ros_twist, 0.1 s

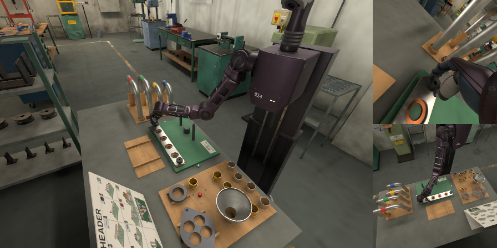R 337 -572 42, 1 0 -100, -19 -98 0, 20, tips -4 24 101, 22 53 104, 6 59 105, -8 35 47, -18 35 43. Base. Camera 785 266 741, -53 -60 -60, -76 65 1

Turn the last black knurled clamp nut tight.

twist: {linear: {x: 0.000, y: 0.001, z: -0.009}, angular: {x: 0.00, y: 0.05, z: -0.07}}
gripper: {position: 0.006}
thumb: {thumb_x: -0.082, thumb_y: -0.079, thumb_z: -0.001}
index: {index_x: 0.011, index_y: 0.030, index_z: 0.010}
middle: {middle_x: 0.010, middle_y: 0.061, middle_z: 0.010}
ring: {ring_x: 0.014, ring_y: -0.013, ring_z: 0.013}
little: {little_x: 0.000, little_y: 0.000, little_z: 0.000}
cmd_vel: {linear: {x: 0.000, y: 0.000}, angular: {z: 0.00}}
